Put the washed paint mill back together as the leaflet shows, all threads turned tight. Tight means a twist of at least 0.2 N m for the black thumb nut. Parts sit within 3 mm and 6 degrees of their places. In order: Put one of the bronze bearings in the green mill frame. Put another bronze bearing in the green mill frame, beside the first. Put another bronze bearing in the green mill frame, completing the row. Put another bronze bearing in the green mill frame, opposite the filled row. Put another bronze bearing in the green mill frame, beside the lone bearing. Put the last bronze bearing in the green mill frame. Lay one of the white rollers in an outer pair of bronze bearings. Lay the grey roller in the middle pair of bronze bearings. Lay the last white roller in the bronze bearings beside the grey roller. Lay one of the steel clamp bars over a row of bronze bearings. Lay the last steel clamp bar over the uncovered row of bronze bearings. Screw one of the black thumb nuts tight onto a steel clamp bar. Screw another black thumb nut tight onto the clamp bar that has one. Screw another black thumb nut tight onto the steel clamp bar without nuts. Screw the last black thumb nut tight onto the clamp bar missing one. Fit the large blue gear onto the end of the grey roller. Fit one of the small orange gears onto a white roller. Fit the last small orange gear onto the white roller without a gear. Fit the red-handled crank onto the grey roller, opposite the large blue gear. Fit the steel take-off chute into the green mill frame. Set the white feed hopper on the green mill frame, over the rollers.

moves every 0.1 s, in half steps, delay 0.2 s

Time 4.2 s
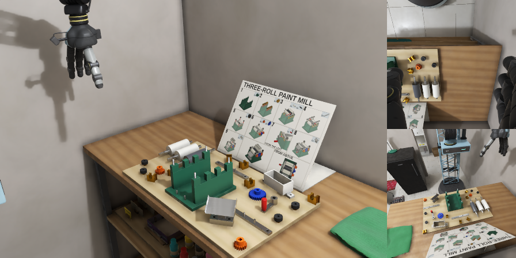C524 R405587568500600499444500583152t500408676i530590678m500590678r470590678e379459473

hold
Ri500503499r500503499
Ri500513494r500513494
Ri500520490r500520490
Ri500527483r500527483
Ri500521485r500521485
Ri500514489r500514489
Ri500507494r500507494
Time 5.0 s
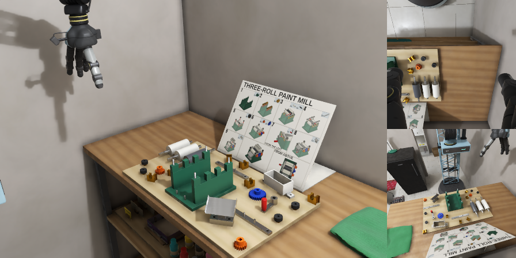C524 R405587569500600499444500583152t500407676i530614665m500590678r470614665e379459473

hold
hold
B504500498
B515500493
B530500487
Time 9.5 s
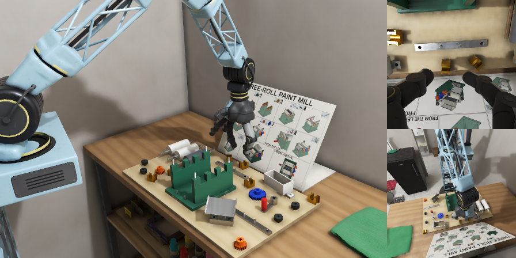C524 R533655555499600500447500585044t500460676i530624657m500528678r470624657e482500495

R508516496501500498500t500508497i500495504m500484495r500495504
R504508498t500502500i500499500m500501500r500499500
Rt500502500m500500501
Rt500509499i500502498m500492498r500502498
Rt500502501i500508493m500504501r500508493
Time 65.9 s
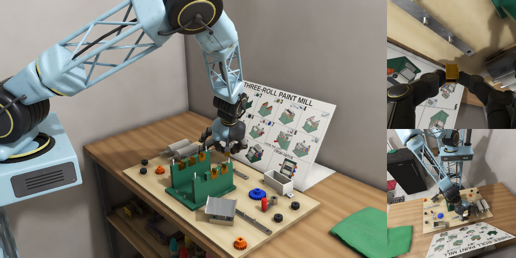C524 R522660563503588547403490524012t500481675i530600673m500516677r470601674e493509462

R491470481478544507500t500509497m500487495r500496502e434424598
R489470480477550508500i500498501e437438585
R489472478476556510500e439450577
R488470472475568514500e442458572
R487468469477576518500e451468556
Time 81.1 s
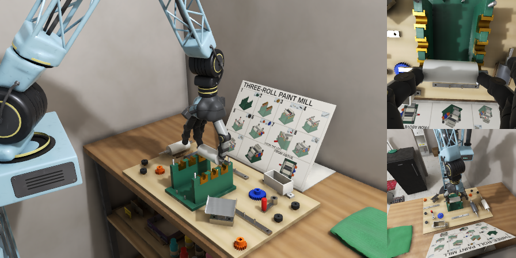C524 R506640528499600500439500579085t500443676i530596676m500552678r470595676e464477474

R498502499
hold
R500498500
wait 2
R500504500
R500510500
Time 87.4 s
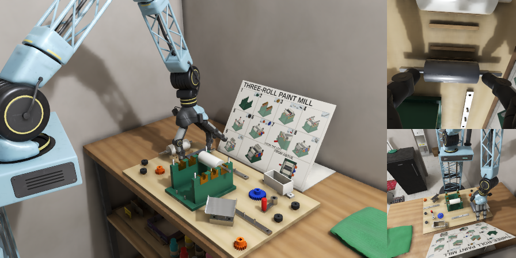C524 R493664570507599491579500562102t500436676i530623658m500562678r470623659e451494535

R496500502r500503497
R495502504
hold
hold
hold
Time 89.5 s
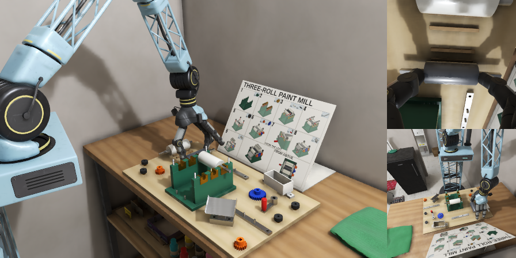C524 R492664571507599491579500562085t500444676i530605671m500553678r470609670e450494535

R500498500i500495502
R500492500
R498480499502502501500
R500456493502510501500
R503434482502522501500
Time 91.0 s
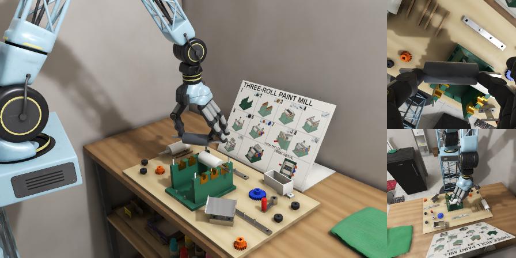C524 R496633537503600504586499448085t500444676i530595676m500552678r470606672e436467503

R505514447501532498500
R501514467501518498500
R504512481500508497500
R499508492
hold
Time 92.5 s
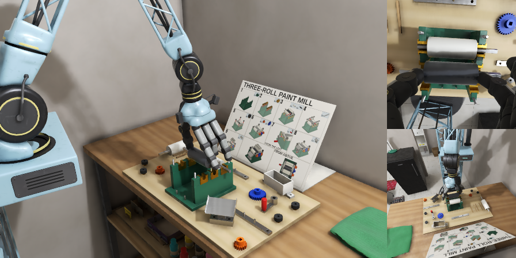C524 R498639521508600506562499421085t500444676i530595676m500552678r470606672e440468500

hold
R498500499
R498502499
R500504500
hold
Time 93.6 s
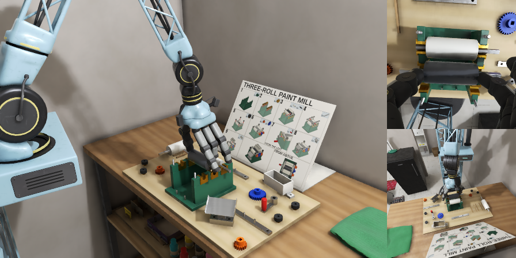C524 R498641521508600506562499421085t500444676i530595676m500552678r470606672e442469501

R498512499
R500512500
R500508500
R500502500
hold
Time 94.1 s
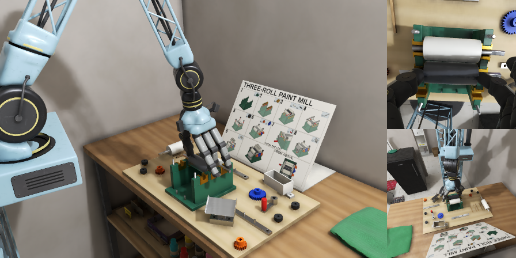C524 R498646521508600505562499421085t500444676i530595676m500552678r470606672e446472502

hold
R500500500t500511499m500484498
R500498500t500501500m500499500r500501500
Rt500499500m500501500
hold
R498498499t500499500m500499500r500500501
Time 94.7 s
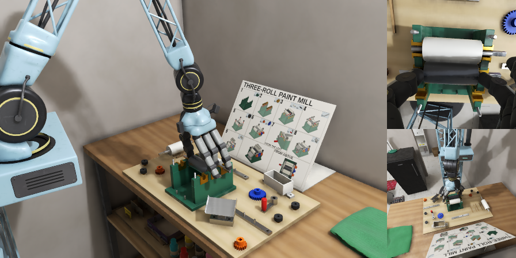C524 R498646521508600506562500421087t500443676i530595676m500554678r470606672e446472502

Rt500499500m500501500r500498502
Rt500496500m500503500r500499501
R500498500t500496500m500503500
R500492500i500504498m500503500r500504497
R500482503t500496500i500515492m500505500r500511492
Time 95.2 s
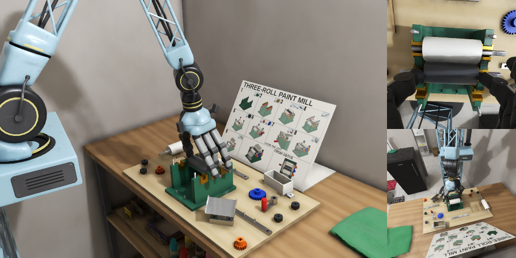C524 R498646521508600506562500421092t500441676i530595676m500556678r470604673e446472502

R495468518500494500500t500496500i500520489m500505500r500510493
R487458540500484500500i500519488r500517487
R476466572500466500500i500514489
R470480599500448500500t500500499i500510492r500508493
R469494610500434500500r500505496
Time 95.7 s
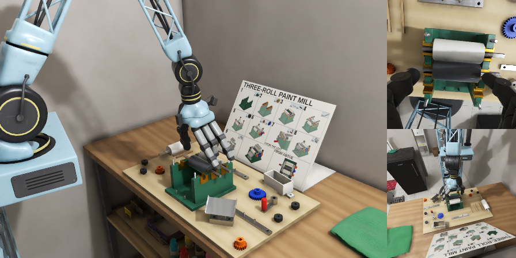C524 R496638527508599507568500427104t500434677i530616664m500562678r470615666e438468503

R466498611502428501500i500504497r500505496
R466502611502424501500
R466510611503422500500r500505495
R466520611504422501500
R467530606503424502500r500503497
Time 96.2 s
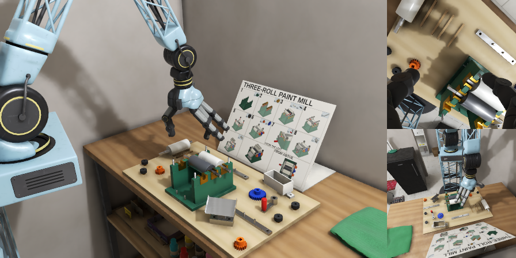C524 R488637554503600509597500477104t500435676i530625657m500562678r470621660e438470508

R470542601503428502500r500503497
R471552597503434502500r500503497e557558545
R476552579502450501500r500503497e549556542
R484548557502466501500r500503497e535548537
R490538535502478501500r500503497
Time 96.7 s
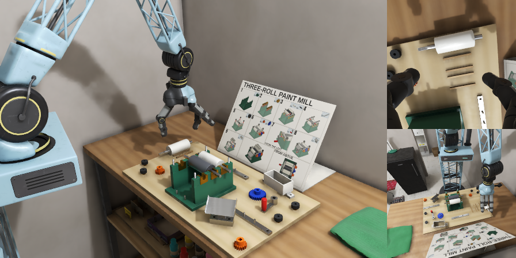C524 R478648584494599510587501550104t500435676i530625657m500562678r470619662e451485522

R495530518503488500500r500503497
R498518506503496500500r500503497
R499510502
hold
R500502500
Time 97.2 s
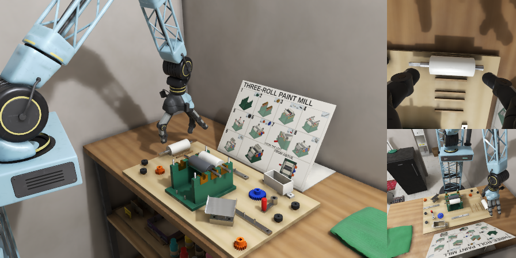C524 R476656591492599509578501562104t500435676i530625657m500562678r470616664e455491527

Rr500506495
hold
hold
R500506500r500505496
R500514500r500505496
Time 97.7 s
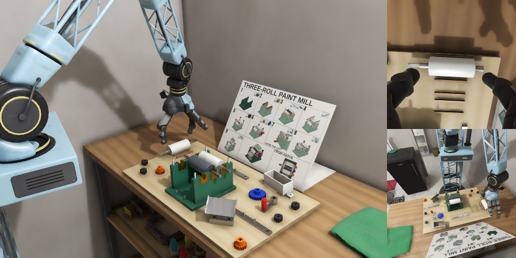C524 R476657592492599509579501562104t500435676i530625657m500562678r470618663e455491527

R502522501r500505496
R503526500r500504496
R501524498
R498518499
R500510500
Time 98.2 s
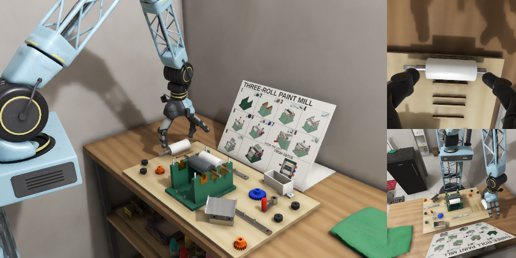C524 R476662592492599509579501562104t500435676i530625657m500562678r470623658e457494529

R500506500
R500504500
hold
hold
hold
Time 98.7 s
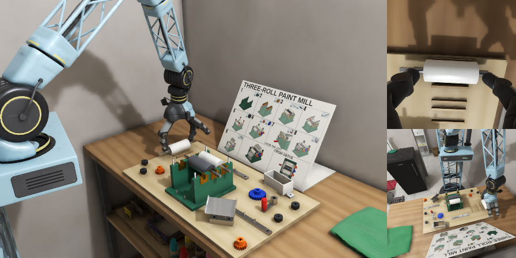C524 R476664592492599509579501562104t500435676i530625657m500562678r470624657e458496530

Rt500504500m500497500
Rt500507500m500493500
Rt500510500m500490500
Rt500510500m500490500
Rm500495500
Rt500498501i500499501m500494500r500499501
Rt500506500i500495504m500482498r500495505
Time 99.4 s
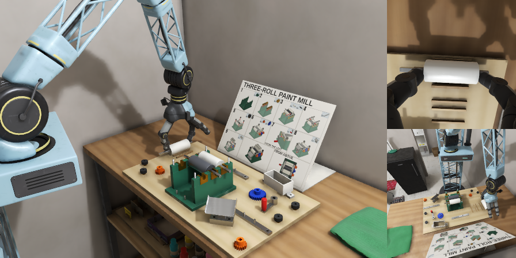C524 R476664592492599509579501562088t500443676i530625657m500555678r470624657e458496530

Rt500514500i500493506m500470496r500493506
Rt500518499i500493506m500470495r500493506
Rt500522498i500492506m500467494r500492506
Ri500492506r500492506
Ri500492506r500492506
Ri500492505r500492505
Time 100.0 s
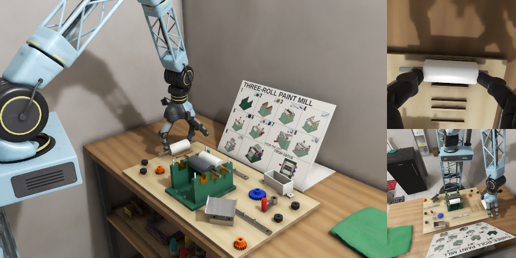C524 R476664592492599509579501562085t500443676i530616664m500552678r470616664e458496530

Ri500492505r500493505
hold
Ri500494503r500496502
R498494499r500502499
R498486499i500496502r500502498
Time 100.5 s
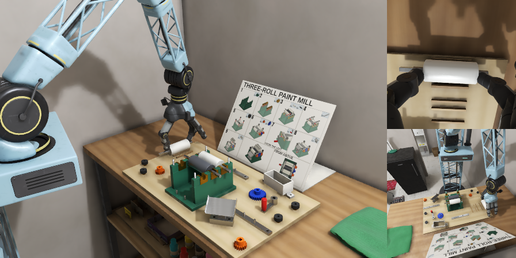C524 R476664592492599509579501562085t500443676i530605672m500552678r470606671e458496530

R501468491500496500500i500496502r500499500
R505442479500488500500
R510418458500474497500i500497501r500495503
R514406432498456496500i500497501r500495503
R515410413497442498500
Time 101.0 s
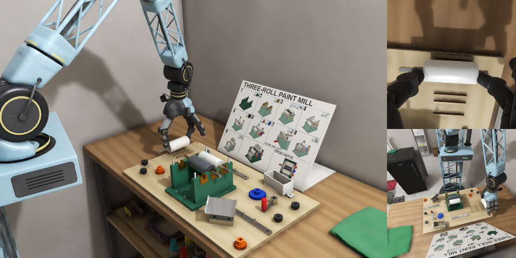C524 R476656588491599509574501567085t500443676i530598675m500552678r470603673e456488522

R519420401497432498500
R519436393497428498500
R521454387496426495500
R522472386498426496500
R520488385498430496500
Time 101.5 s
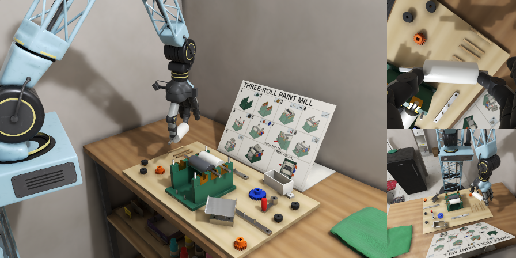C524 R481635563493600502524499597085t500443676i530595676m500552678r470599675e452474496

R521498383498432496500
R520502385498436496500
R520506389500442497500
R516510404500454497500
R514512422500466497500
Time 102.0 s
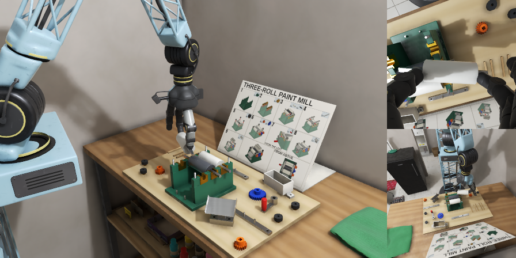C524 R486633535496600499465500594085t500442676i530595676m500551678r470599675e452470479

R509512445500478497500
R507512463500488500500
R504508481500494500500
R501504491498498499500
R500500497
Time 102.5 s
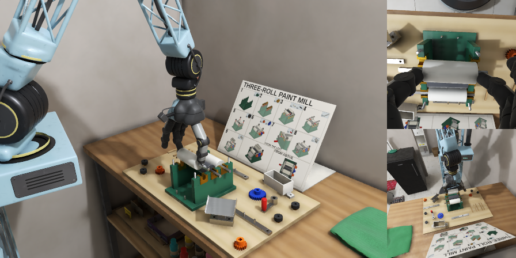C524 R489637516498600499439499579085t500442676i530595676m500551678r470599675e453469468

hold
hold
R499502502
R498504503
R498504503
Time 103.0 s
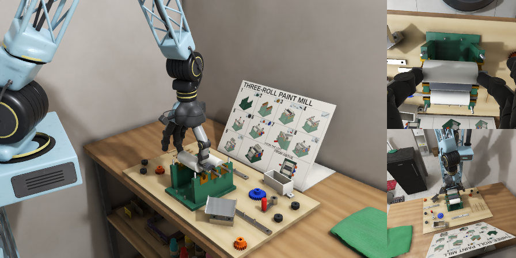C524 R490638515499600499438500579085t500442676i530595676m500551678r470599675e454470468

R498502499
R498502499
R500502500
R500502500
hold
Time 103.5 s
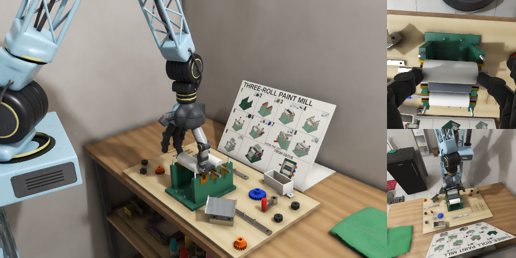C524 R489639515499600499438500579085t500442676i530595676m500551678r470599675e455470469

R497502500
R499502502
R500502500
hold
hold
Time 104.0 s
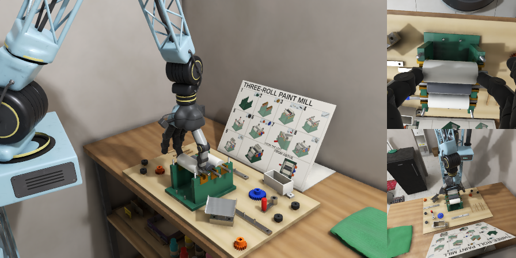C524 R489641515499600499438500579085t500442676i530595676m500551678r470599675e456471470

R500496500
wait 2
R500504500
R500512500
R500514500
R500512500
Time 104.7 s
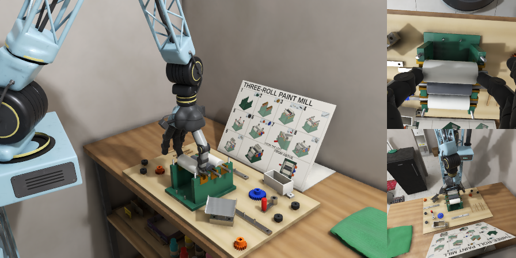C524 R489642515499600499438500579085t500442676i530595676m500551678r470599675e456471470

R498512499
R500512500
R500508500
R500502500
hold
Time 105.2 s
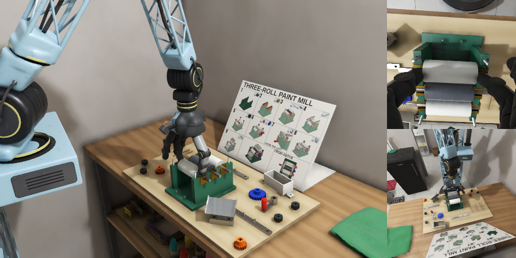C524 R489646515499600499438500579085t500442676i530595676m500551678r470599675e460474472

hold
R500500500502500501500t500511499m500484498
Rt500501500m500500501
Rt500499500m500501500
hold
Rt500499500m500500499
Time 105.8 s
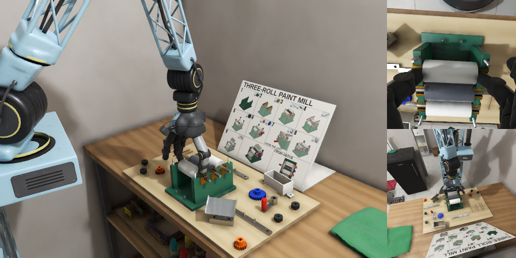C524 R489646515499600499438500579087t500442676i530595676m500552678r470599675e460474472

R498500499
Rt500498501m500501500
R500494500
R500488500
R500482500t500497500i500508496m500502500r500507496
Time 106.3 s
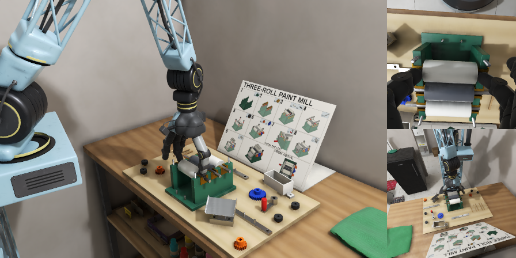C524 R489646515498600499438500579092t500439677i530595676m500554678r470599675e460474472

R500482500t500494499i500517491m500505500r500514491
R500488500t500494499i500517490m500508500r500515491
Rt500495499i500516489r500514490
Rt500498500i500514490r500512490
Ri500511492r500510492
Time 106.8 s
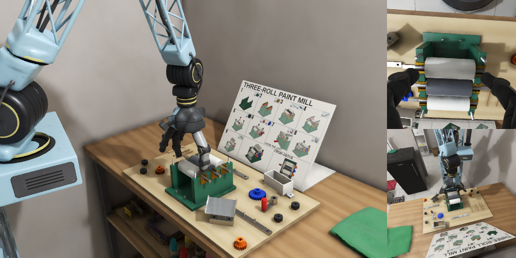C524 R489642515498600499438500579103t500434676i530611667m500560678r470613667e457472470

hold
R502498501t500502500i500502498m500498500r500503497
R507488507t500505500m500495500
R516478516t500508500i500502498m500491500
R534470531t500511500m500489500
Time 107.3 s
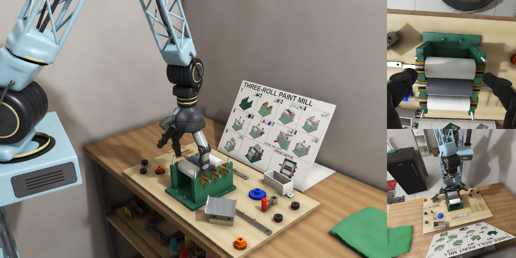C524 R489642515498600499438500579105t500433676i530622659m500562678r470623659e457472470

R551470549t500510500m500489500
R570478567t500508500m500489495
R580490581t500506500m500489490
R583520580501500498500t500506499m500489485e566554534
R577554574t500508497m500496493e577570544
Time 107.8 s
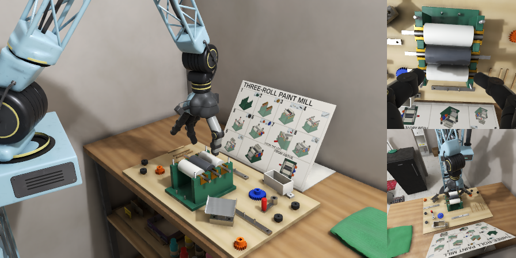C524 R503635528498600499438499579076t500445676i530621660m500545675r470619662e460474470

R567582564t500510492m500496493e578580553
R557594555501498496500t500511487m500497495
R541588539t500511485
R526574526t500508494i500502498m500496498r500505496
R514554515t500497502i500503497m500501500r500506495
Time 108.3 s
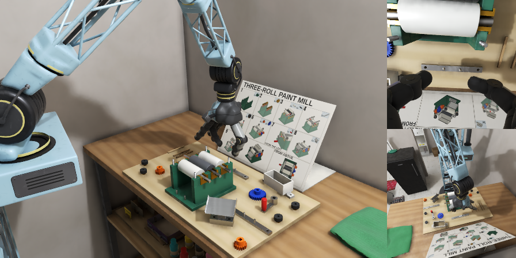C524 R521653546498600499438500578051t500459667i530622660m500534661r470619662e480493483

R507538507t500498500m500501500
R505522503t500500495r500503497
R503512500t500504499i500503497m500495499r500500499
Rt500506501i500499500m500488496r500496504
R498502499t500500499i500504496m500501500r500501499
